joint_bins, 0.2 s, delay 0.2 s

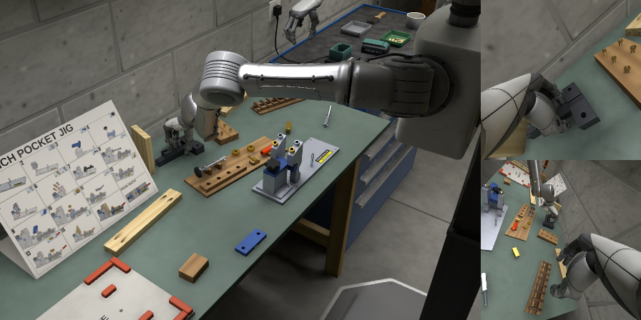R joints 68 85 -66 114 105 -48 -15, 609 -324 1122, 0 -1 -100, 57 82 0, 51, tips 13 17 134, 25 85 136, 7 85 135, -11 44 71. L joints 83 36 -125 75 36 -22 100, 780 157 870, 0 1 -100, -98 19 0, 34, tips 14 -25 134, 26 -75 135, 7 -75 135, -11 -43 71. Torso joints 817. Base. Camera -129 1173 1806, 45 -67 -59, -83 -55 0

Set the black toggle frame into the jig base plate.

128 128 128 128 128 128 128 126 128 128 128 128 128 128 128 128 128 128 128 128 128 128 128 128 128 128 128 62 129 124 127 128 133 128 128 132 128 128 128 128 128 128 128 128
